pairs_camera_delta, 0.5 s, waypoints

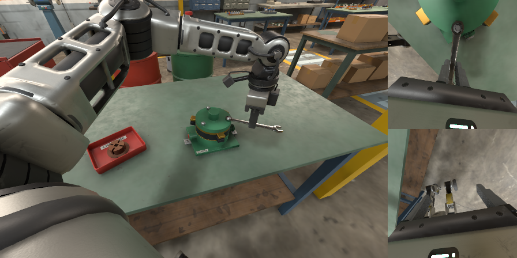R 347 118 173, 0 73 68, 83 38 -41, 110. L 183 -22 479, 9 73 68, 45 -63 63, 15. Base. Head 34 43. Camera 1271, 0 -73 -68

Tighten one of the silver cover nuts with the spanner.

R: position x=-1 y=+1 z=-2 rotation rx=+0.2 ry=+0.1 rz=-0.1 | L: position x=-27 y=+23 z=-27 rotation rx=-1.2 ry=+19.1 rz=+19.6 grip=-15 | base forward=+0 left=+0 turn_left=+0.0
